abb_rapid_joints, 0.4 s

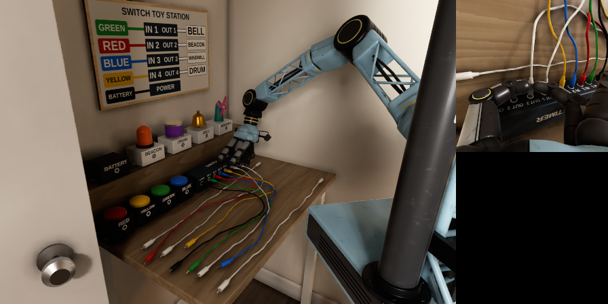R joints 10 59 38 79 -16 61 -109, 770 246 36, -25 26 -93, -65 67 36, 3, tips 0 -16 159, 30 126 156, 0 11 161, -30 125 156. Torso joints 438. Base. Camera -346 504 528, 92 -17 -35, -18 -98 0
MoveAbsJ [9.6,59.1,38.2,78.7,-15.9,60.6,-109.4], vmax, fine, tool0;
g_MoveTo 3.1;
Set_thumb [0.0,-15.6,158.8];
Set_index [30.3,126.2,155.5];
Set_middle [0.0,10.8,160.7];
Set_ring [-30.3,125.4,156.4];
Set_torso [438.2];
Set_base [0.0,0.0,0.0];

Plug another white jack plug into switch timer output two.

MoveAbsJ [8.3,60.1,38.1,76.2,-15.9,61.8,-109.1], vmax, fine, tool0;
g_MoveTo 0.0;
Set_thumb [0.0,8.5,140.4];
Set_index [30.3,126.4,155.8];
Set_middle [0.0,-25.5,130.0];
Set_ring [-30.3,126.7,155.8];
